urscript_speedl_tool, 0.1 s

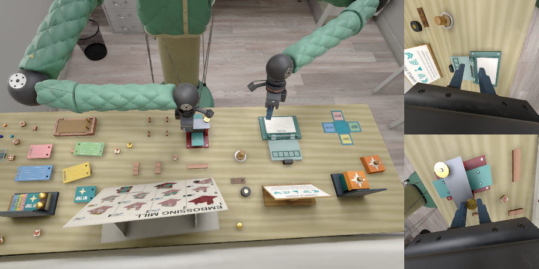R -30 815 420, 0 100 0, 0 0 -100, 24. L 300 767 457, 9 95 -30, 27 26 93, 32. Base. Camera 1722, 3 91 42, 100 -4 0

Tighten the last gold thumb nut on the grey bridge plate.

speedl(in_tool([0.000, 0.000, 0.000, 0.00, 0.00, 0.70]), a=5) # right
rq_move(213) # right
speedl(in_tool([0.000, 0.000, 0.000, 0.00, 0.00, 0.00]), a=5) # left
rq_move(180) # left
set_base([0.000, 0.000, 0.00])
